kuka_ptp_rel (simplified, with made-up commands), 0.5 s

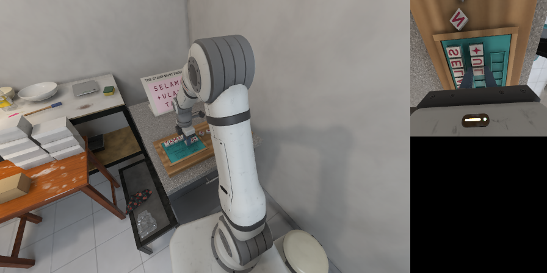R joints -8 22 114 0 43 83, 525 62 64, 0 0 -100, -97 -25 0, 25. Torso joints 474. Base. Head -17 46. Camera 0 126 637, 66 -20 -72, -29 -96 0

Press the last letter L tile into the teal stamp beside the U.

PTP_REL {A1 0.04, A2 0.41, A3 0.05, A4 0.01, A5 -0.43, A6 -0.04}
GRIP(0.0)
